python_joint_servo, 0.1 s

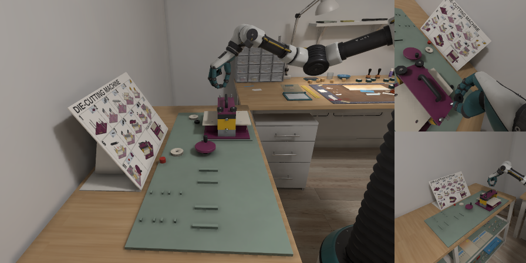R joints 42 51 70 44 -80 -3, 526 -615 188, -1 0 -100, 97 -23 -1, 17, tips 15 31 124, 23 61 125, 6 64 126, -10 43 56, -22 42 51. Torso joints 347. Base. Camera 1035 250 455, -37 -82 -44, -90 43 -4
arm.servo_j([0.726, 0.894, 1.228, 0.765, -1.388, -0.060])
arm.gripper.move(0.017)
arm.move_thumb(0.015, 0.031, 0.124)
arm.move_index(0.023, 0.061, 0.125)
arm.move_middle(0.006, 0.064, 0.126)
arm.move_ring(-0.010, 0.043, 0.056)
arm.move_little(-0.022, 0.042, 0.051)
torso.move(0.347)
base.move(0.000, 0.000, 0.000)

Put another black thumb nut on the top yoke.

arm.servo_j([0.713, 0.902, 1.199, 0.771, -1.356, -0.065])
arm.gripper.move(0.002)
arm.move_thumb(0.016, 0.046, 0.120)
arm.move_index(0.022, 0.055, 0.123)
arm.move_middle(0.006, 0.055, 0.123)
